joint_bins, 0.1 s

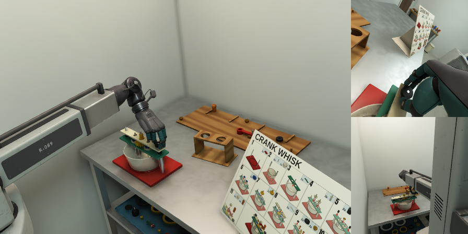R joints -21 91 122 -36 -99 100, 641 106 1010, 0 0 -100, 13 -99 0, 26, tips 15 26 122, 24 66 123, 6 67 124, -8 28 66, -17 31 57. Torso joints 696. Base. Camera 176 -913 1701, 42 78 -47, 84 -52 -11

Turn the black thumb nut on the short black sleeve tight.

131 128 111 132 154 93 80 128 127 128 128 128 128 128 130 128 128 128 128 128 128 128 128 128 128 128
